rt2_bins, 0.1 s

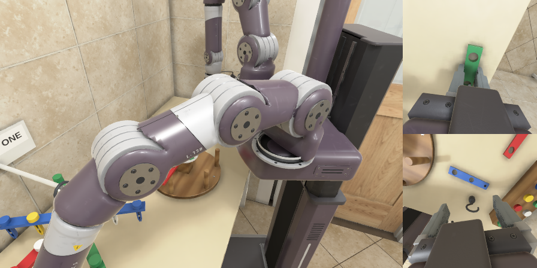R 193 -371 965, 0 0 -100, 29 -96 0, 94. L 480 433 814, -1 0 -100, 29 96 0, 25. Base. Camera 235 596 1465, 0 -83 -56, -100 -1 1

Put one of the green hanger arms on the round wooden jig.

0 128 128 128 128 128 128 0 128 129 137 128 128 125 255 128 128 128
